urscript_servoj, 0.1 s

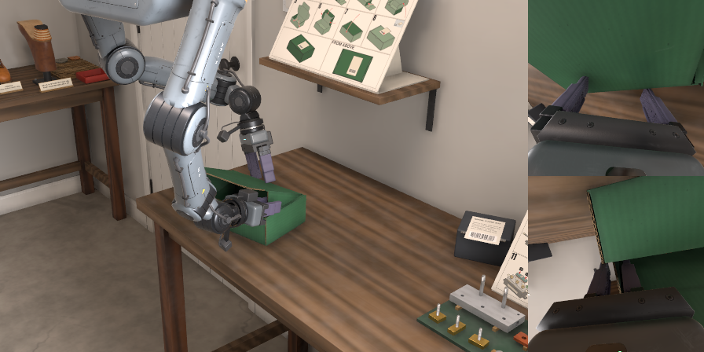R joints -31 -4 -22 67 26 37 6, 274 -114 98, 97 0 -25, 1 100 0, 24. L joints 13 2 -25 62 -54 -56 46, 395 13 95, -6 -34 -94, 45 83 -33, 94. Torso joints 725. Base. Camera -865 -1037 850, 70 58 -42, 64 -77 0
servoj([-0.5351, -0.0711, -0.3841, 1.1733, 0.4483, 0.6439, 0.1059]) # right
rq_move(190) # right
servoj([0.2342, 0.0416, -0.4294, 1.0781, -0.9424, -0.9730, 0.8059]) # left
rq_move(1) # left
set_torso([0.725])
set_base([0.000, 0.000, 0.0000])

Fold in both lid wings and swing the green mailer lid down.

servoj([-0.5362, -0.0706, -0.3851, 1.1762, 0.4485, 0.6411, 0.1054]) # right
servoj([0.2330, 0.0425, -0.4322, 1.0794, -0.9390, -0.9732, 0.8049]) # left
rq_move(2) # left
